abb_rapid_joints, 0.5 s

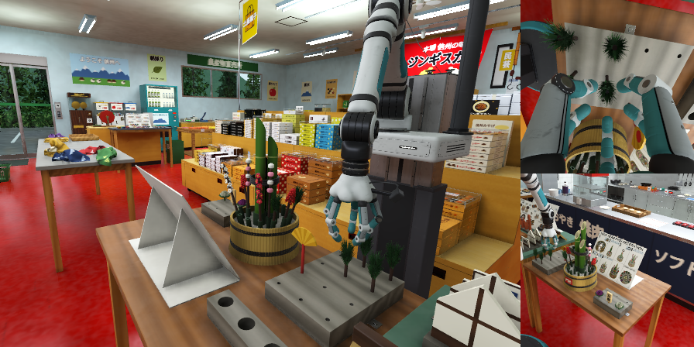R joints -22 39 109 0 32 67, 523 192 902, 0 0 -100, 71 -70 0, 53, tips 0 -35 147, 33 -11 146, 20 28 147, -20 28 147, -33 -11 147. Torso joints 761. Base. Camera 1084 579 1190, -58 -78 -22, -80 59 2
MoveAbsJ [-22.4,39.1,109.0,0.0,31.9,67.3], vmax, fine, tool0;
g_MoveTo 53.4;
Set_thumb [0.0,-34.9,146.6];
Set_index [33.2,-10.7,146.4];
Set_middle [20.2,27.8,146.6];
Set_ring [-20.5,28.2,146.8];
Set_little [-32.9,-10.6,146.7];
Set_torso [760.8];
Set_base [0.0,0.0,0.0];

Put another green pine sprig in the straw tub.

MoveAbsJ [-22.5,42.3,108.3,0.0,29.3,67.3], vmax, fine, tool0;
g_MoveTo 37.9;
Set_thumb [0.0,-25.9,146.7];
Set_index [26.8,-9.0,146.5];
Set_middle [15.3,21.2,146.7];
Set_ring [-15.5,20.4,146.9];
Set_little [-24.6,-7.4,146.8];
Set_base [0.1,-0.2,0.0];
